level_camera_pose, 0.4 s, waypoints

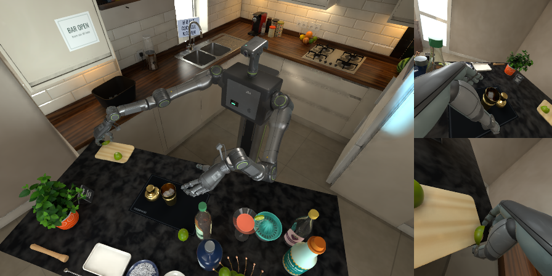R -715 1080 965, -12 98 12, -82 -3 -57, 37, tips 18 17 148, 18 94 149, 8 51 88, -12 48 78, -26 47 71. L -77 858 540, -70 61 37, 45 -2 89, 114, tips 18 13 147, 25 -124 148, 5 -125 149, -15 -125 145, -33 -123 122. Camera 1097, 0 73 68, 100 1 0
R321770491488598512418497443037t500500500i500500500m500500500r500500500l500500500 L481714385430561537545498589114t500500500i500500500m500500500r500500500l500500500

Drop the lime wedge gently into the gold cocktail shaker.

R321770491488598512418497443019t501507499i501493499m500500497r500501497l501500497
